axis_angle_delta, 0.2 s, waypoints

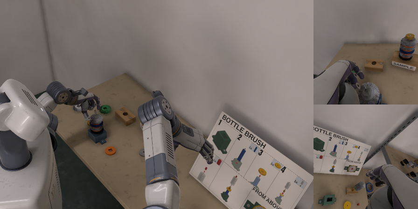R 518 59 1214, 0 0 -100, 100 0 0, 96, tips 15 -12 123, 21 106 124, 4 106 125, -13 107 122, -28 104 102. L 233 575 940, 38 -18 -91, -44 -90 -1, 35, tips 15 -12 113, 15 -81 114, 6 -43 74, -10 -40 65, -21 -39 59. Base. Camera 299 -742 2116, 11 75 -65, 99 -12 3

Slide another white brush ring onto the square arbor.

right position: 0.0 0.0 0.0
left position: 0.7 -2.1 1.0; rotation: -0.64 0.09 -0.76 0.2; gripper: 3.2; thumb: 0.0 -0.2 -0.1; index: 0.1 0.2 -0.2; middle: 0.0 0.0 -0.1; ring: 0.0 0.0 0.1; little: 0.0 0.0 0.1
base: 0.0 0.0 0.0
